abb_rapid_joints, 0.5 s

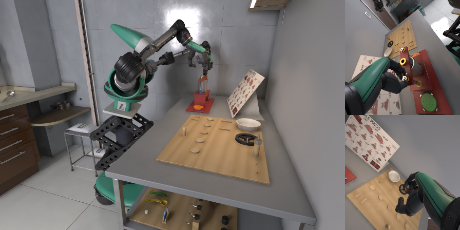R joints 151 66 -95 114 -86 91 -132, 471 -235 327, 6 0 -100, 100 1 6, 17, tips 17 24 106, 17 70 108, 6 43 74, -10 40 66, -21 39 59. L joints 128 52 -96 73 134 -90 -62, 553 241 234, 1 0 -100, -2 100 0, 8, tips 16 -35 124, 23 -59 125, 6 -56 124, -10 -42 56, -22 -42 51. Torso joints 161. Base. Camera 393 -1259 447, -5 94 -35, 100 6 0
T_ROB_R: MoveAbsJ [151.2,66.0,-94.5,114.3,-86.0,90.6,-132.3], vmax, fine, tool0;
T_ROB_R: g_MoveTo 17.0;
T_ROB_R: Set_thumb [16.7,24.4,106.2];
T_ROB_R: Set_index [17.0,69.6,107.9];
T_ROB_R: Set_middle [5.9,43.3,74.1];
T_ROB_R: Set_ring [-9.5,39.9,65.7];
T_ROB_R: Set_little [-21.0,38.8,59.4];
T_ROB_L: MoveAbsJ [127.6,52.3,-95.9,73.4,133.9,-89.9,-62.2], vmax, fine, tool0;
T_ROB_L: g_MoveTo 7.7;
T_ROB_L: Set_thumb [16.4,-35.0,123.6];
T_ROB_L: Set_index [23.4,-58.9,125.0];
T_ROB_L: Set_middle [6.2,-56.4,123.8];
T_ROB_L: Set_ring [-9.8,-42.0,56.4];
T_ROB_L: Set_little [-22.1,-42.0,51.1];
Set_torso [161.3];
Set_base [0.0,0.0,0.0];

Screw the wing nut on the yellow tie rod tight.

T_ROB_R: MoveAbsJ [150.9,66.0,-94.8,114.4,-86.2,90.3,-132.2], vmax, fine, tool0;
T_ROB_R: g_MoveTo 17.2;
T_ROB_R: Set_thumb [16.6,24.4,106.1];
T_ROB_R: Set_index [17.0,68.8,107.8];
T_ROB_R: Set_middle [5.7,43.3,74.0];
T_ROB_R: Set_little [-20.8,38.8,59.4];
T_ROB_L: MoveAbsJ [135.1,59.4,-99.9,86.9,123.5,-76.2,-30.2], vmax, fine, tool0;
T_ROB_L: g_MoveTo 18.2;
T_ROB_L: Set_thumb [15.3,-28.8,123.9];
T_ROB_L: Set_index [23.5,-65.1,125.2];
T_ROB_L: Set_middle [6.2,-63.8,124.3];
T_ROB_L: Set_ring [-9.8,-40.9,58.4];
T_ROB_L: Set_little [-21.6,-40.5,53.5];
Set_torso [163.0];
